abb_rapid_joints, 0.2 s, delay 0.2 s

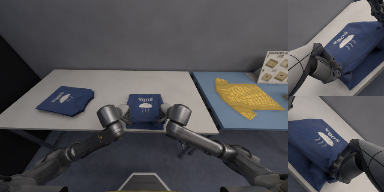R joints 21 34 -51 137 6 -96 56, 480 -114 88, 3 0 -100, 98 20 3, 0, tips 16 37 134, 24 50 134, 9 54 136, -11 51 131. L joints 19 30 -49 138 5 -98 51, 471 106 91, 3 -1 -100, -97 22 -3, 0, tips 18 -45 134, 27 -55 136, 5 -48 134, -11 -51 131. Torso joints 745. Base. Head 0 46. Camera 135 0 645, 69 0 -72, 0 -100 0
T_ROB_R: MoveAbsJ [21.3,33.7,-51.3,137.4,6.4,-96.4,56.1], vmax, fine, tool0;
T_ROB_R: g_MoveTo 0.0;
T_ROB_R: Set_thumb [16.3,36.6,133.9];
T_ROB_R: Set_index [24.0,50.2,134.3];
T_ROB_R: Set_middle [9.1,53.6,136.5];
T_ROB_R: Set_ring [-11.5,51.2,131.1];
T_ROB_L: MoveAbsJ [18.8,29.7,-49.1,138.2,4.9,-98.0,51.0], vmax, fine, tool0;
T_ROB_L: g_MoveTo 0.0;
T_ROB_L: Set_thumb [17.7,-45.1,133.7];
T_ROB_L: Set_index [27.3,-54.8,135.9];
T_ROB_L: Set_middle [5.3,-47.9,133.7];
T_ROB_L: Set_ring [-11.2,-51.4,130.9];
Set_torso [745.4];
Set_base [0.0,0.0,0.0];
Set_head [0.1,46.1];

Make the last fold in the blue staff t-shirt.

T_ROB_R: MoveAbsJ [20.2,33.2,-51.9,136.5,6.9,-96.0,56.1], vmax, fine, tool0;
T_ROB_R: Set_thumb [19.2,65.4,122.0];
T_ROB_R: Set_index [20.3,35.6,127.5];
T_ROB_R: Set_middle [5.2,42.8,131.1];
T_ROB_L: MoveAbsJ [17.5,29.5,-50.0,137.4,4.9,-97.9,51.0], vmax, fine, tool0;
T_ROB_L: Set_thumb [20.6,-71.9,121.7];
T_ROB_L: Set_index [20.1,-35.9,127.4];
T_ROB_L: Set_middle [5.4,-43.5,131.3];
T_ROB_L: Set_ring [-11.2,-51.6,131.3];
Set_base [-0.2,0.0,0.0];
Set_head [0.2,46.1];
